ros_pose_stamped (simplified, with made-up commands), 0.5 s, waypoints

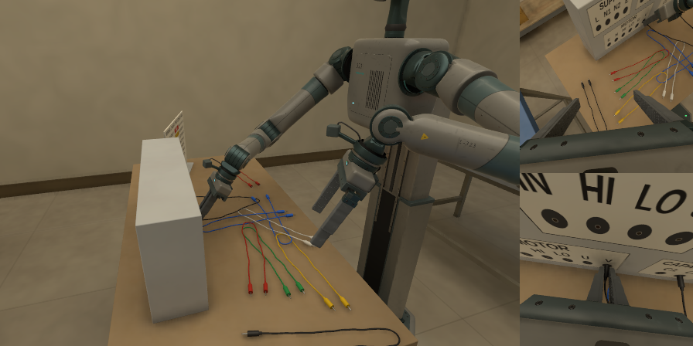R 736 -32 77, 57 0 -82, 0 -100 0, 12. L 512 394 276, 38 -22 -90, -48 -87 0, 128. Base. Camera 825 901 646, -30 -87 -40, -95 32 1
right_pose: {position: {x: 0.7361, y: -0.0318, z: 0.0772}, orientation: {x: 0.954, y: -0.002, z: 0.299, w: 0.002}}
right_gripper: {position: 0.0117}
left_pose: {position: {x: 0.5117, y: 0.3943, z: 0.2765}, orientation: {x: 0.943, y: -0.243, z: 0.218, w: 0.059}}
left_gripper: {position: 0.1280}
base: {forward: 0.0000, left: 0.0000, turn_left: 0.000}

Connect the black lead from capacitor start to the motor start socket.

right_pose: {position: {x: 0.7354, y: -0.0318, z: 0.0770}, orientation: {x: 0.954, y: -0.002, z: 0.299, w: 0.002}}
right_gripper: {position: 0.0304}
base: {forward: -0.0002, left: 0.0002, turn_left: 0.000}
